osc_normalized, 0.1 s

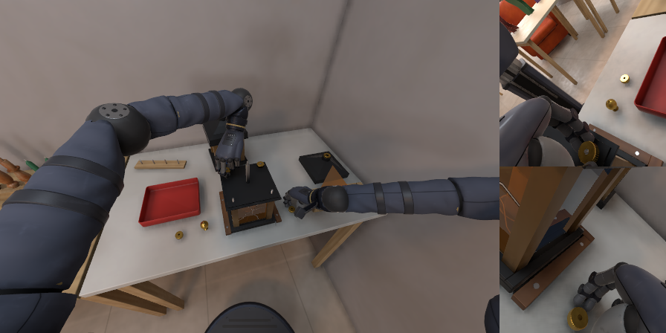R 479 -165 15, 0 4 -100, 89 45 1, 34, tips 15 22 124, 24 71 125, 7 72 125, -10 40 66, -21 39 59. L 531 76 178, 0 0 -100, 94 -33 0, 18, tips 14 -30 124, 24 -63 125, 6 -61 124, -10 -43 56, -22 -42 51. Base. Head 0 45. Camera 132 -1 590, 71 0 -70, 0 -100 0

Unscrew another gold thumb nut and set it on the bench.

[0.000, 0.000, 0.000, 0.000, 0.000, 0.000, 0.29, 0.000, 0.000, 0.000, 0.000, 0.000, 0.000, 0.000, 0.000, 0.000, 0.000, 0.000, 0.000, 0.000, 0.000, 0.000, -0.001, 0.001, -0.002, 0.000, 0.000, 0.167, 0.98, 0.003, -0.024, -0.013, -0.003, 0.011, -0.006, 0.000, 0.009, -0.007, 0.000, 0.000, 0.000, 0.000, 0.000, 0.000, 0.000, 0.000, 0.000, 0.000, 0.000]
